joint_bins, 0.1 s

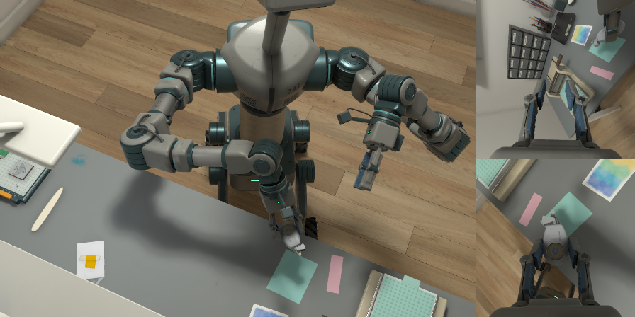R joints 130 22 -79 96 -95 82 59, 620 20 110, 42 28 -87, 32 -94 -15, 41. L joints 113 41 -33 116 -112 95 -38, 592 173 286, 80 -36 -47, -53 -6 -85, 34. Torso joints 68. Base. Camera 1230 -123 1361, -55 2 -84, 2 100 0

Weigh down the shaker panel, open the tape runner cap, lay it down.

131 115 121 120 120 132 143 84 129 132 132 121 132 129 125 90 128 128 128 128
